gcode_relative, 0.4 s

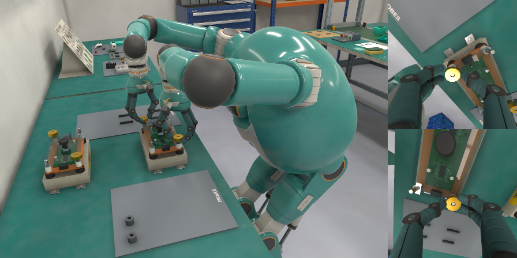R 447 -91 896, 0 1 -100, 93 37 0, 20, tips 0 -19 145, 12 17 146, -12 19 147. L 369 80 896, -1 -2 -100, 82 -58 0, 30, tips 0 24 146, 12 -23 147, -12 -23 146. Base. Camera 520 891 1347, -21 -86 -46, -96 26 -5

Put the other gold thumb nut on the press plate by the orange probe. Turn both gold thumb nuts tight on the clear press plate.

T1 G91 G1 X0.3 Y1.5 Z-1.0 A0.2 B0.1 C-47.6 S5.4
T2 G91 G1 X0.1 Y0.8 Z-0.5 A0.9 B0.1 C47.1 S30.4
